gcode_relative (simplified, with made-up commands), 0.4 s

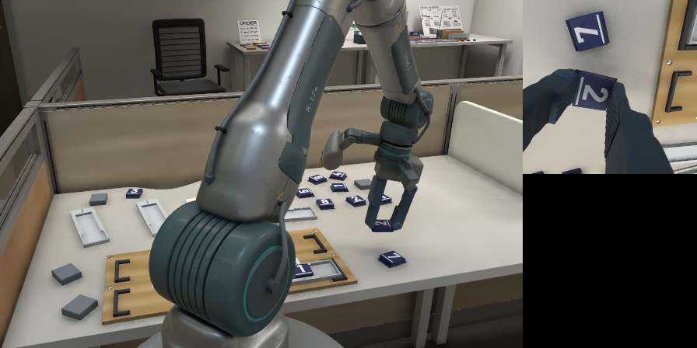R 307 -431 64, 7 15 -99, 44 88 17, 35. Base. Camera -401 147 532, 84 -38 -38, -41 -91 0

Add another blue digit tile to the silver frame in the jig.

G91 G1 X-15.5 Y78.3 Z5.7 A-2.2 B1.0 C-39.4 S26.8
